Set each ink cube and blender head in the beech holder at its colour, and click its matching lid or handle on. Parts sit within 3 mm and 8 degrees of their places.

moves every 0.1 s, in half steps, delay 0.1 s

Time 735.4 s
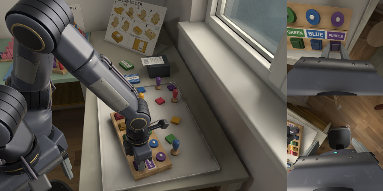C541 R447614304500600500437500422110e374526299 L493664356500600500536500407032e451539350

hold
L498494498
L498476500
L503454504
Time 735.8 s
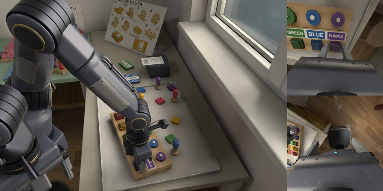C541 R447614304500600500437500422110e374526299 L493664357500600500536500407044e451539350

L515434520500496498500
L532428537500492500500e477478520
L549440555500490500500
L559460565500488500500
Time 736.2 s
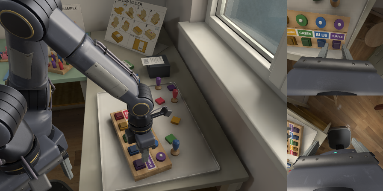C541 R447614304500600500437500422110e374526299 L496652360500600500539500408044e445534353

L567476576500486500500
L570486580500486500500
L569496578500486500500
L564506573502486500500
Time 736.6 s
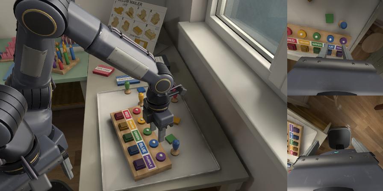C541 R447614304500600500437500422110e374526299 L509647375500600500547500412044e453536359

L552522559502490500500
L537532541500492498500
L518532523
L506524509e520520497
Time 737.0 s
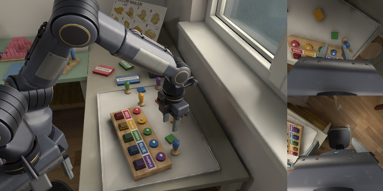C541 R447614304500600500437500422110e374526299 L521651388499600500554501416044e464544363

L498514502
hold
hold
hold
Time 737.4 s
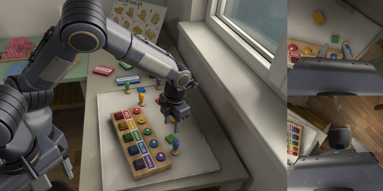C541 R447614304500600500437500422110e374526299 L522654389500600500554500416044e467546363

L498516500
L498534500500498500500
L498552498
L498558498
L498554498
